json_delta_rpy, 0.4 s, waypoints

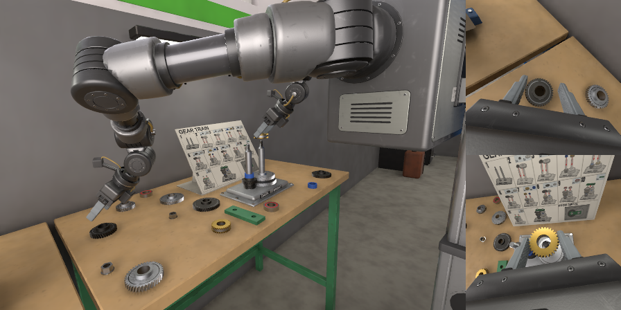R 530 -9 235, 67 22 -71, 31 -95 0, 55. L 606 581 72, 46 54 -71, 76 -65 0, 62. Base. Camera -150 630 358, 79 -57 -22, -60 -80 -6

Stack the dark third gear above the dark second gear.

{"right": {"position": {"x": 0.6, "y": 0.7, "z": -63.6}, "grip": 0.41}, "left": {"position": {"x": -0.2, "y": -0.7, "z": -38.9}, "rotation": {"roll": 0.0, "pitch": -0.1, "yaw": 0.0}, "grip": 0.47}, "base": {"forward": 0.1, "left": 0.1, "turn_left": 0.0}}
